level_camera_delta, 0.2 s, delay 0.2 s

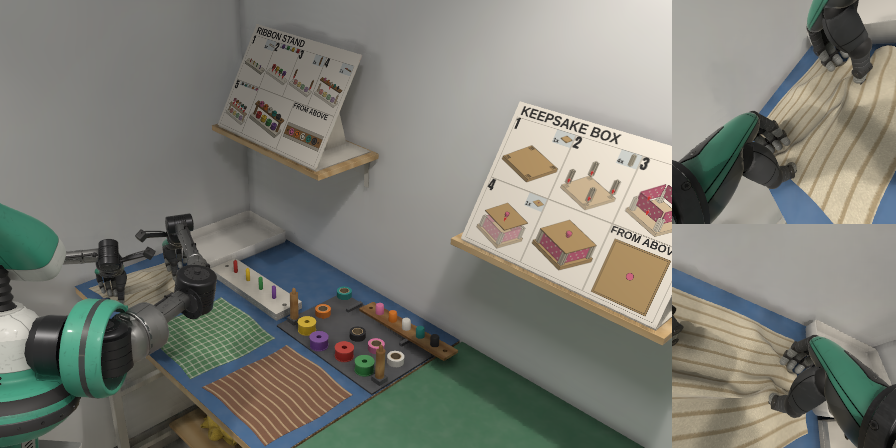R -465 1142 1836, 1 100 -6, -37 6 93, 47, tips 15 16 124, 21 78 125, 4 79 125, -12 78 121, -28 80 109. L -587 1149 1719, 0 100 0, 34 0 -94, 28, tips 15 -26 124, 21 -68 125, 4 -69 125, -12 -69 122, -28 -71 109. Base. Camera 1165, 0 47 88, 100 -1 0

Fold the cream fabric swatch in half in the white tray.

R498502501500500500501t500500500i500500500m500500500r500500500l500500500 L500500500500500500501i500500500m500500500r500500500l500500500 B500500500
